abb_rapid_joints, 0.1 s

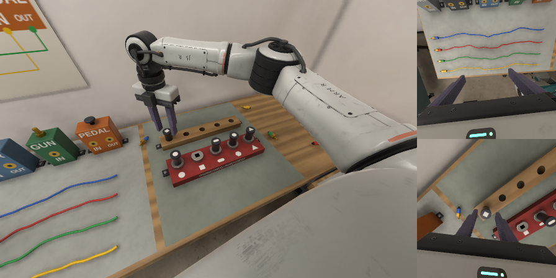R joints 95 15 -90 65 -85 94 99, 559 -86 79, -1 0 -100, -76 -65 1, 52. L joints -1 124 15 89 125 -102 7, 365 474 282, 0 0 -100, 0 -100 0, 128. Torso joints 367. Base. Head -28 46. Camera 141 -37 437, 61 -32 -72, -47 -88 0
T_ROB_R: MoveAbsJ [95.3,15.0,-90.2,64.7,-85.4,93.7,99.3], vmax, fine, tool0;
T_ROB_R: g_MoveTo 52.4;
T_ROB_L: MoveAbsJ [-1.4,124.1,14.9,88.8,124.5,-101.6,7.5], vmax, fine, tool0;
T_ROB_L: g_MoveTo 128.0;
Set_torso [367.1];
Set_base [0.0,0.0,0.0];
Set_head [-27.9,46.3];

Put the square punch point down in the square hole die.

T_ROB_R: MoveAbsJ [93.9,15.2,-90.9,65.5,-86.6,91.8,99.5], vmax, fine, tool0;
